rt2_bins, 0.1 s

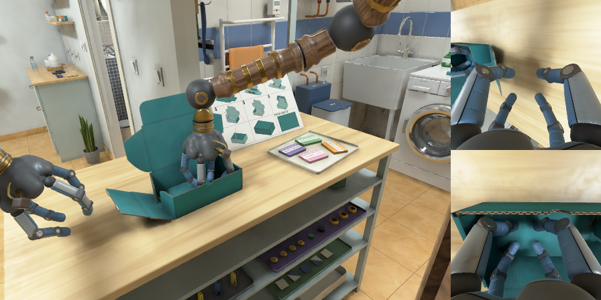R 612 -48 881, 0 0 -100, 69 72 0, 50, tips 0 -35 179, 34 0 179, 0 35 179, -35 0 179. L 605 328 951, 1 -50 -86, -72 59 -35, 69, tips 0 44 179, 44 0 179, 0 -44 179, -44 0 179. Base. Camera -68 329 1377, 75 -49 -44, -57 -82 -4

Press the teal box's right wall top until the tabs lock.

0 128 128 128 128 129 128 190 128 128 128 128 128 128 128 128 128 128 128 128 128 128 128 128 128 128 165 128 128 128 128 128 128 128 128 128 128 128 128 128 128 128
